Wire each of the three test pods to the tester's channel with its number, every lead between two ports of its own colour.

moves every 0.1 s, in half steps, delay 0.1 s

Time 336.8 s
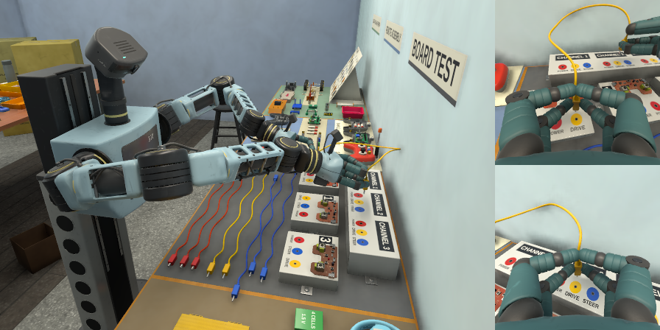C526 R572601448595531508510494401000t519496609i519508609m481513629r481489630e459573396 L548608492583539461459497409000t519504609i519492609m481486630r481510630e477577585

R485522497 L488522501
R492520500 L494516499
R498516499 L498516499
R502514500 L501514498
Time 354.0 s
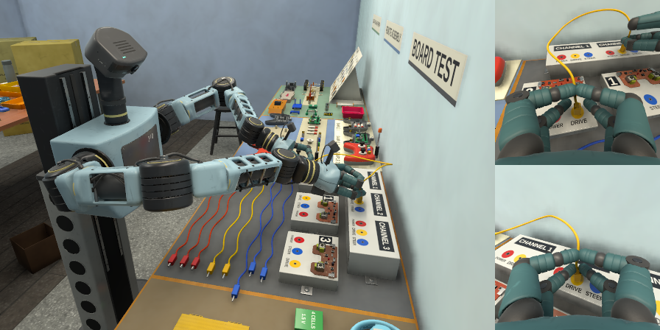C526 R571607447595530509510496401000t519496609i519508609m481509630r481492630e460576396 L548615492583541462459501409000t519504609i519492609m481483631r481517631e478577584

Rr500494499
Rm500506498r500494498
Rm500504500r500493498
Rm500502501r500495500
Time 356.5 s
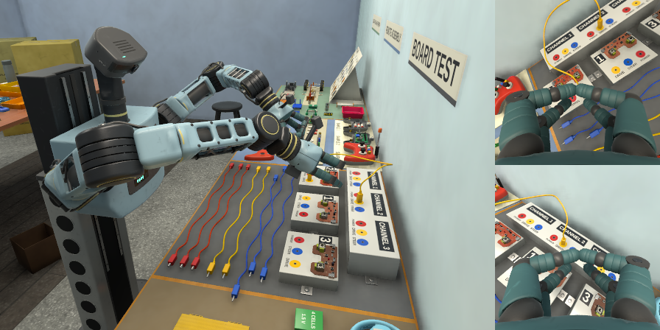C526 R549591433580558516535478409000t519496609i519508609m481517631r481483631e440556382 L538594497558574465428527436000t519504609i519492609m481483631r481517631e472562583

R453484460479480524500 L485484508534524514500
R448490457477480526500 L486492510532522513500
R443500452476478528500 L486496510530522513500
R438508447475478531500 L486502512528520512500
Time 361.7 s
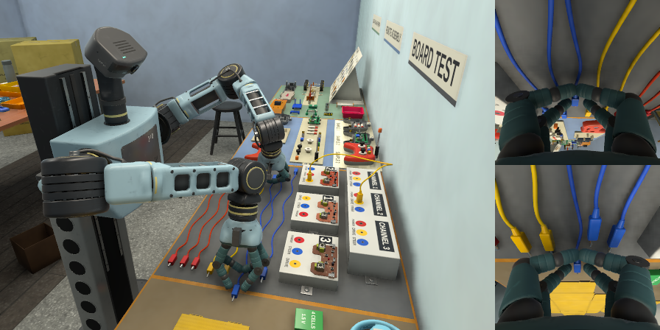C526 R493631392493595470597500477000t519496609i519508609m481517631r481483631e431563371 L518631504508591541402500520000t519504609i519492609m481483631r481517631e488561550

R498502500 L502506500
hold
R498500500
hold
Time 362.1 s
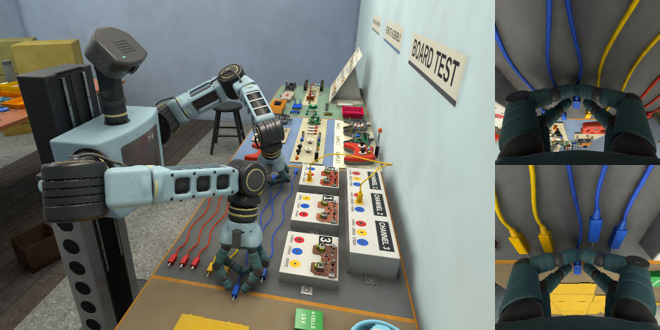C526 R493632391493595470597500477000t519496609i519508609m481517631r481483631e431564371 L519632503508591541402500520000t519504609i519492609m481483631r481517631e488561550

hold
Lm500500501
L500500502
L500502502
Rr500501499
hold
Lm500498500
hold
Rr500499501 Lm500497500
Lm500496500
Lm500514495r500486495
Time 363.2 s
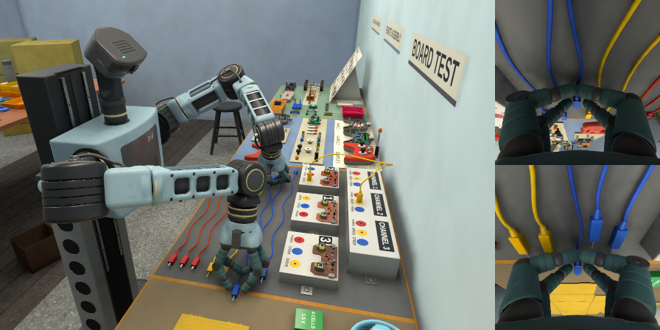C526 R493632391493595470597500477000t519496609i519508609m481517631r481484631e431564371 L519632503508591541402500520000t519504609i519492609m481484631r481517631e488562550

Lm500515495
hold
Lm500510496
hold
Rr500499500
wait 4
Rm500487496r500514495
Rr500515494
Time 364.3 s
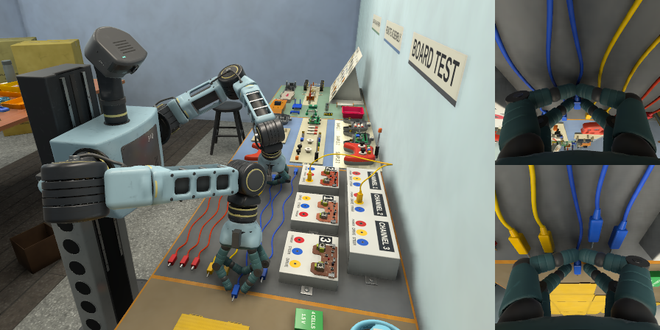C526 R493632391493595470597500477000t519496609i519508609m481517631r481483631e431564371 L519633503508591541402500520000t519504609i519492609m481488630r481512630e488562550

Rm500487496r500515494
Rm500486494r500515493
hold
hold
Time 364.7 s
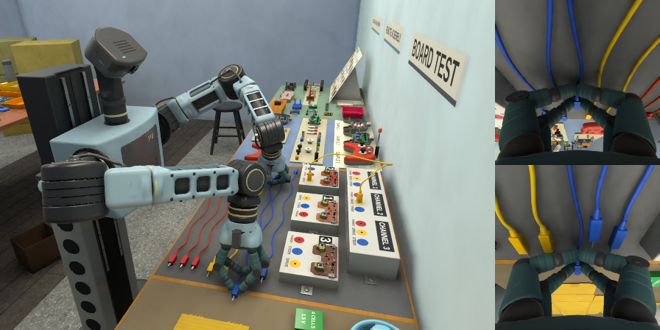C526 R493632391493595470597500477000t519496609i519508609m481512630r481489629e431564371 L519633503508591541402500520000t519504609i519492609m481488630r481512630e488562550

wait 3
R499486502 L498488500
R499472504500500498500 L498472499498500499500
R503446505502504493500 L502450489495498497500
R507428502508508490500 L507434478489494497500
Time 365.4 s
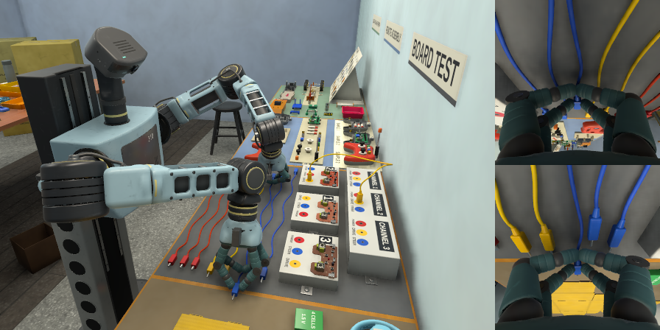C526 R493629392493595470597500477000t519496609i519508609m481512630r481489629e430563371 L519630503508591540402500520000t519504609i519492609m481488630r481512630e487560551

R512418499512514483500 L517422459482490494500e488476486
R517416496517520477500 L525416442473486490500e489476482
R519418493519524475500 L533412430466482488500e490478478
R520420491520524473500 L536414426462480487500e492484477
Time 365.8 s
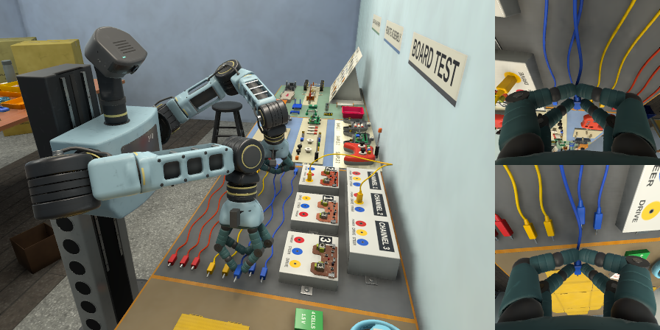C526 R495618392500597476595493469000t519496609i519508609m481512630r481489629e427562370 L522619497509594532401505515000t519504609i519492609m481488630r481512630e486557549

R520420489522526470500 L537416425459478485500
R522420489522526470500 L537416425459478485500
R522418489522526470500 L537416425459480485500
R522418489522526470500e476492495 L538418427459480485500
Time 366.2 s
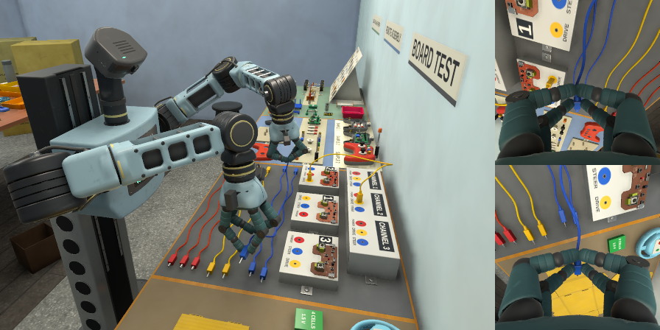C526 R500602390515598489586481452000t519496609i519508609m481512630r481489629e421561367 L529602482515598509401515498000t519504609i519492609m481488630r481512630e484554544

R520420489521526468500e474492496 L538418427459480485500
R520424489521526468500 L538420429459478485500
R520432487522526470500 L538426427459478485500
R521440485520524473500 L541434424459478485500
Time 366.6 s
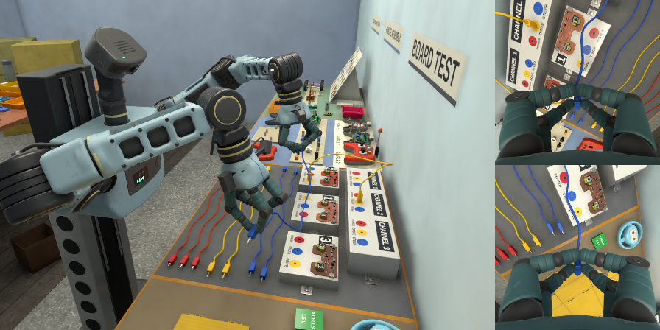C526 R504589388532595498573474437000t519496609i519508609m481512630r481489629e416560366 L536588468523597488404521481000t519504609i519492609m481488630r481512630e484553537

R523452484519522475500 L545448423459480485500
R524464482517520475500 L551462422459480483500
R526476479515520476500 L554480419459478483500
R528484479515518478500 L558492416459478483500
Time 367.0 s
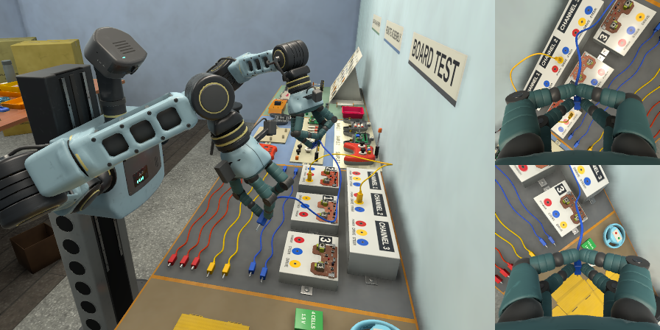C526 R509581385546589504559472425000t519496609i519508609m481512630r481489629e414561365 L544580454533589470409522465000t519504609i519492609m481488630r481512630e484554530

R527496477514518480500 L559502414459478485500
R528504479514516480500 L561508413459478483500
R526510488514516480500 L557514414459478483500
R526514496515518478500 L551516414459480483500
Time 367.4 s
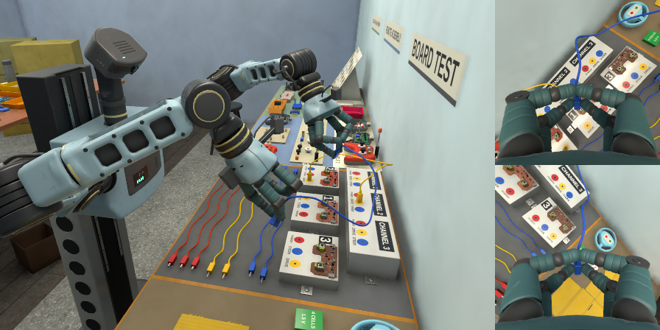C526 R514580381557582506548473417000t519496609i519508609m481512630r481489629e413564363 L555580439545577456417519448000t519504609i519492609m481488630r481512630e484559520

R525518508517522475500 L540518418461480485500
R526522521518524473500 L527522426466482486500
R523524536520524471500 L514524437470484489500
R520526547521526468500e483518490 L505522445475488490500
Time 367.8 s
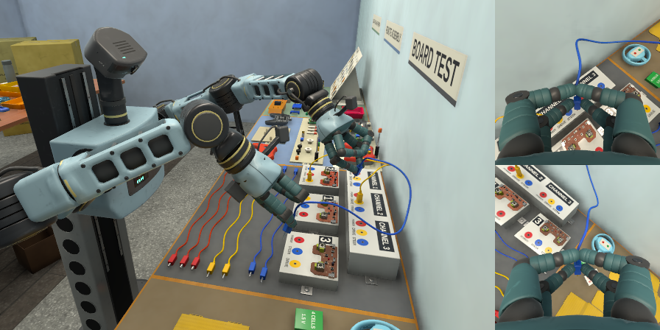C526 R519583382568573505533476409000t519496609i519508609m481512630r481489629e410568361 L562582425556563446425512436000t519504609i519492609m481488630r481512630e484565512

R516528556521526468500e486514493 L496524451477490491500
R513530563523526468500 L494524456479490491500e493506481
R512534567523526468500 L490526459482490492500
R513536569524526470500 L488526460482490492500
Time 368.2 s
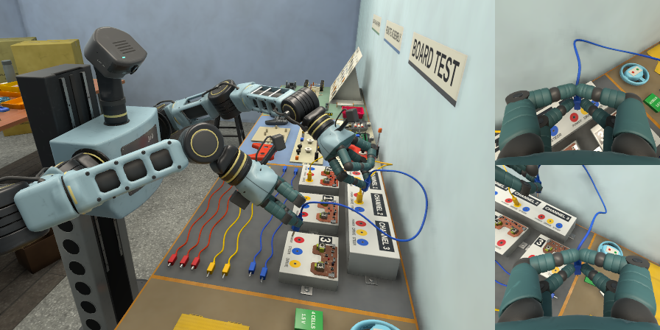C526 R523588391581558501513483402000t519496609i519508609m481512630r481489629e409570360 L563586416563553443430507429000t519504609i519492609m481488630r481512630e483566509

R513542571524524470500 L488530460482490494500
R515548570522522472500 L490536459482492494500
R516560564517518477500 L491544461486494495500
R515566552512512483500 L494548466491496496500e494544466
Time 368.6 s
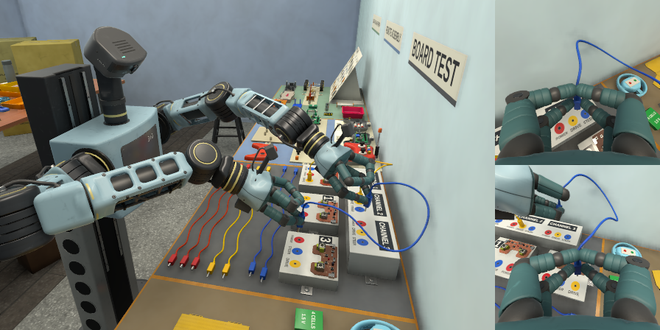C526 R525596402590544495497495400000t519496609i519508609m481512630r481489629e414572361 L561592408568544441434502425000t519504609i519492609m481488630r481512630e481569504

R513560536506506490500 L496544476
R508546523 L499534486
R503526514 L499518496
R500510508
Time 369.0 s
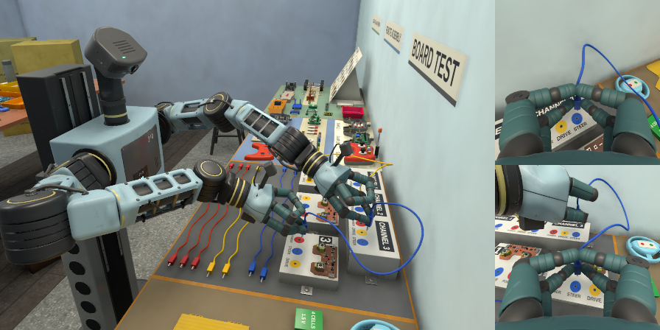C526 R528606408592539493493499400000t519496609i519508609m481512630r481489629e420574362 L561599403569542441435501424000t519504609i519492609m481488630r481512630e481574500

hold
L497500503
hold
hold
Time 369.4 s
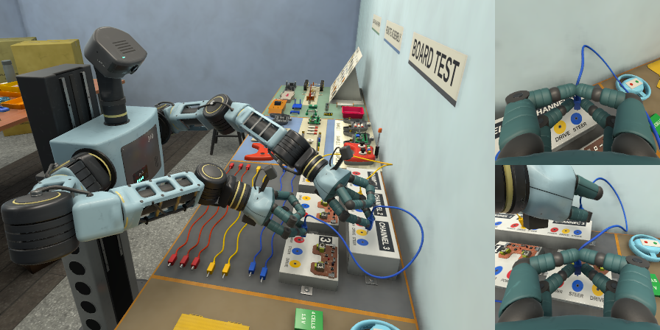C526 R528607408592539493493499400000t519496609i519508609m481512630r481489629e420574362 L561600403569542441435501424000t519504609i519492609m481488630r481512630e481575500

hold
L497498505
hold
hold
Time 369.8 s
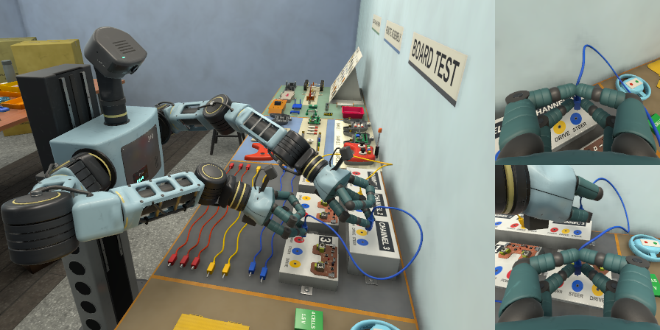C526 R528606408592539493493499400000t519496609i519508609m481512630r481489629e420574362 L561600403569542441435501424000t519504609i519492609m481488630r481512630e481575500

hold
Lm500507499r500493499
Lm500515493r500485493
hold
hold
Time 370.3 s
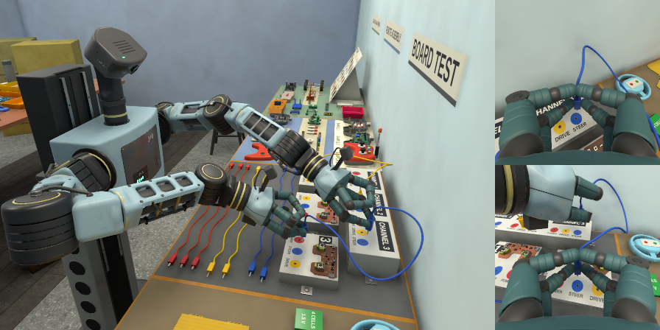C526 R528606408592539493493499400000t519496609i519508609m481512630r481489629e420574362 L561600403569542441435501424000t519504609i519492609m481489630r481511630e481575500

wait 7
L497498505
hold
hold
L495498505
hold
hold
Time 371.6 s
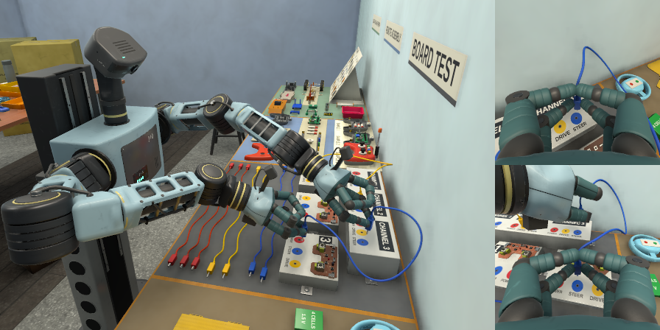C526 R528606408592539493493499400000t519496609i519508609m481512630r481489629e420574362 L561600404569542441435501424000t519504609i519492609m481489630r481511630e481574501

hold
Lm500507499r500492498
Lm500515493r500485493
hold
hold
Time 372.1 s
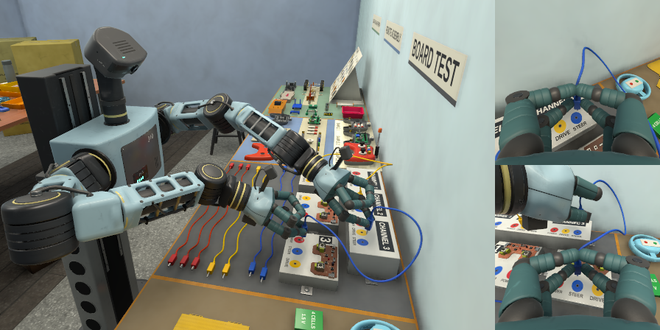C526 R528606408592539493493499400000t519496609i519508609m481512630r481489629e420574362 L561600404569542441435501424000t519504609i519492609m481488630r481511630e481574501

hold
hold
hold
hold
hold
Rm500485493
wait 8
R495504503 L496502507497498497500
R490512502 L492508510494498493500
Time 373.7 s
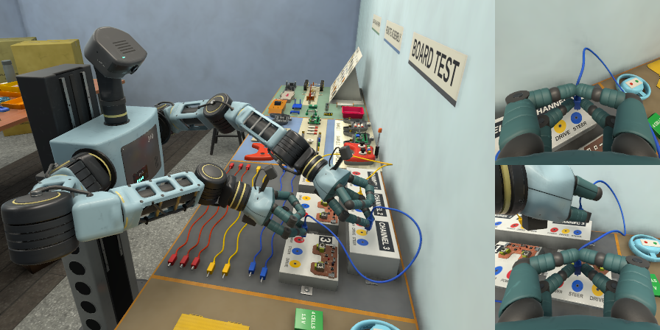C526 R528606408592539493493499400000t519496609i519508609m481512630r481489629e420574362 L561600404569542441435501424000t519504609i519492609m481489630r481511630e481574501

R486518503 L491516514492498492500e511488522
R484520504 L487522515489500490500
R486522503 L489522515490500492500
R488522503 L489520513492500492500
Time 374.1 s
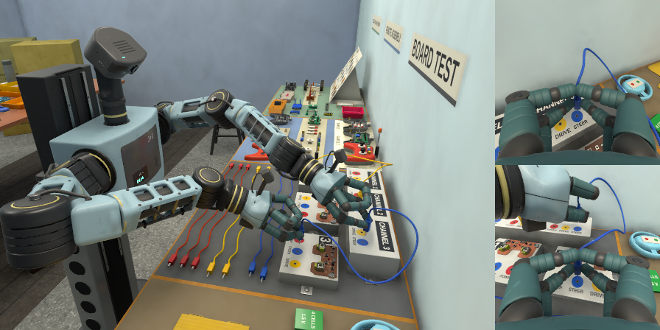C526 R526609408592539493493499400000t519496609i519508609m481512630r481489629e420576361 L560602405572536440436501423000t519504609i519492609m481489630r481511630e482571504

R494518501 L494518508e513516511
R499516502498502500500 L497516503e512524505
R502516501e511496503 L500514502e509526502
R502514501 L502514501e506524501
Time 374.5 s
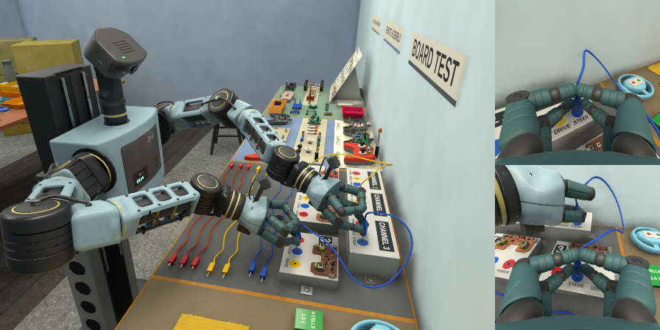C526 R525613408592539493493499400000t519496609i519508609m481512630r481489629e419577361 L559605406573532439436500423000t519504609i519492609m481489630r481511630e484572507

R500512502 L500514502e506522501
R499514502 L499514502e506520501
hold
L500508502
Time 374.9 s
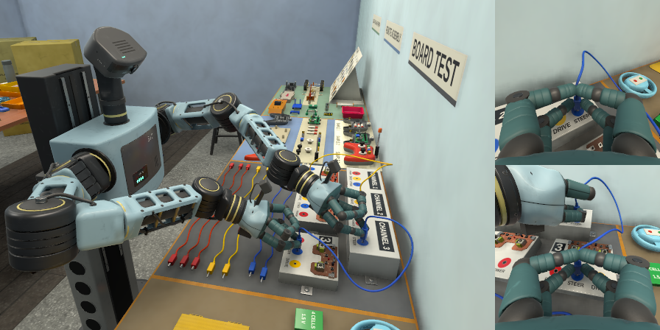C526 R525615408592539492492499400000t519496609i519508609m481512630r481489629e421577361 L559608406573531439436500423000t519504609i519492609m481489630r481511630e486576507

hold
hold
hold
hold
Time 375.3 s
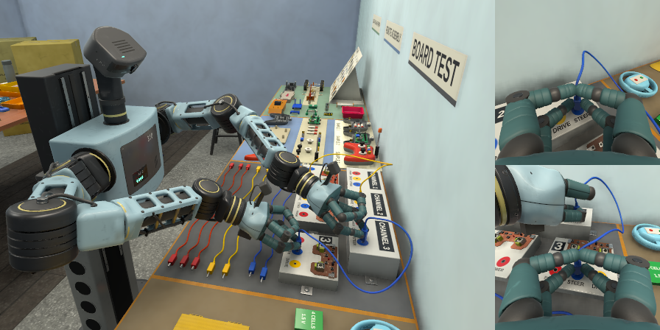C526 R525616408592539492492499400000t519496609i519508609m481512630r481489629e421577361 L560608406573531439436500423000t519504609i519492609m481489630r481511630e486576507

R500508502 L499508502
R500514500 L500516502
R500520500 L500520502
R502520500 L502520501
L500512502
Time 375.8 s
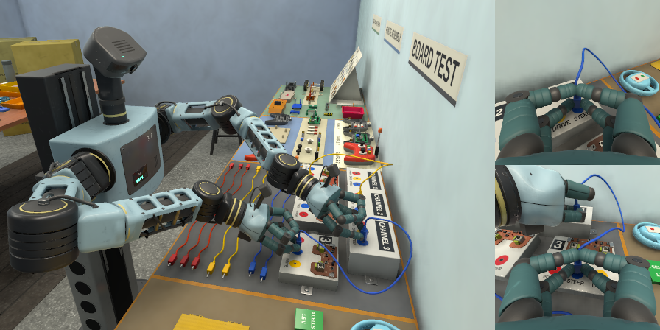C526 R525618408592539492492499400000t519496609i519508609m481512630r481489629e421578361 L560610406573532439436500423000t519504609i519492609m481489630r481512630e486578507

hold
hold
hold
hold
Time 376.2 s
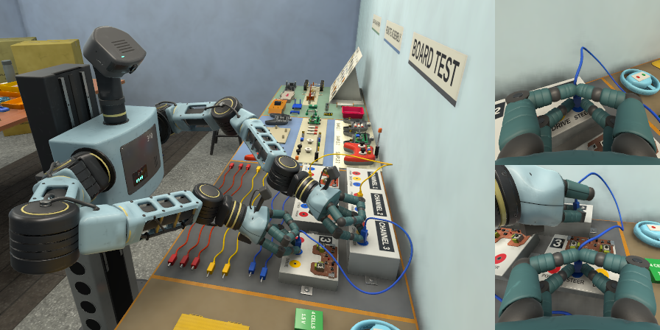C526 R525619408592539492492499400000t519496609i519508609m481512630r481489629e421578361 L560611406573531439436500423000t519504609i519492609m481489630r481512630e486578507

hold
R500502500 L500502502
R498500500 L499500504
hold
hold
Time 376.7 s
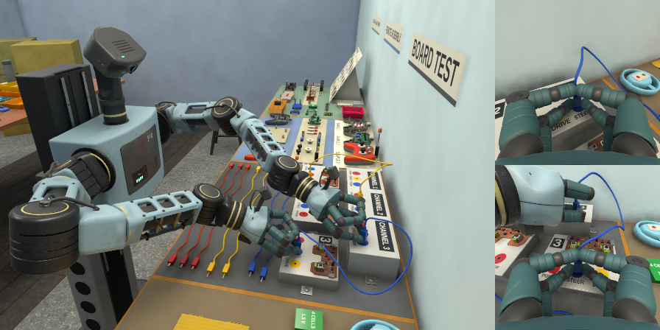C526 R525619408592539493492499400000t519496609i519508609m481512630r481489629e421578361 L560611406573531439436500423000t519504609i519492609m481489630r481512630e486578507

hold
Rm500504500r500495500
Rm500508499r500492499
Rm500507499
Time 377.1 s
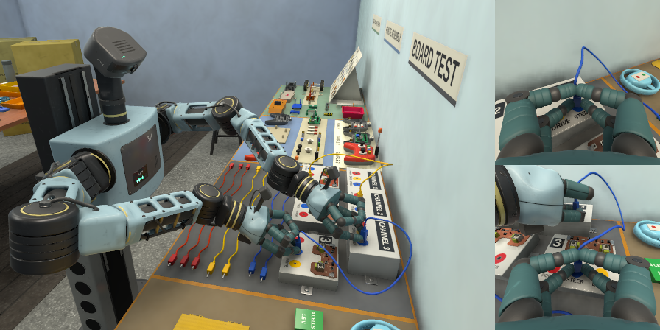C526 R525619408592539492492499400000t519496609i519508609m481514629r481486629e421578361 L560611406573531439436500423000t519504609i519492609m481489630r481512630e486578507

Rm500506499r500494499
Rm500500501r500500501
Rm500498502r500502502
Rm500497502r500504502
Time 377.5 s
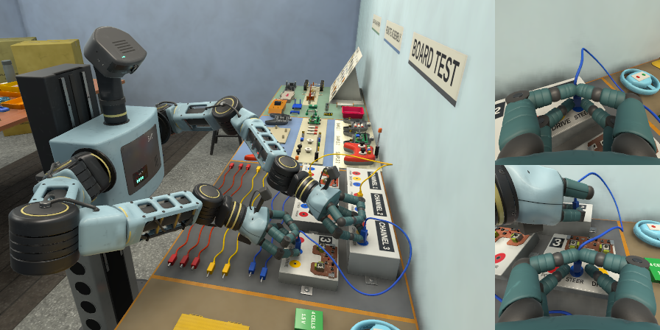C526 R525619408592539492492499400000t519496609i519508609m481518630r481482629e421578361 L560611406573531439436500423000t519504609i519492609m481489630r481512630e486578507

hold
Rr500502501
hold
Rm500499500
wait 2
Lm500493500r500505500
Lm500493499r500508500
